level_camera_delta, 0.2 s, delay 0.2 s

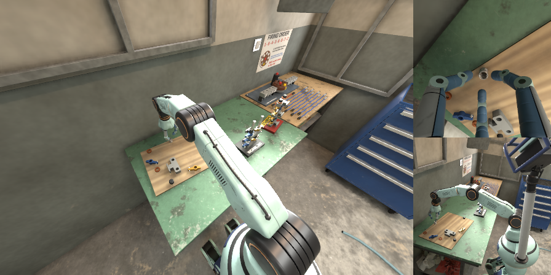R -242 633 622, -6 99 8, 84 10 -54, 40, tips 0 -28 147, 24 14 147, -24 14 147. Base. Head -37 47. Camera 709, 0 73 69, 100 0 0

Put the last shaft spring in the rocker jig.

R500531497499500500499t500500500i500500500m500500500 B500500500
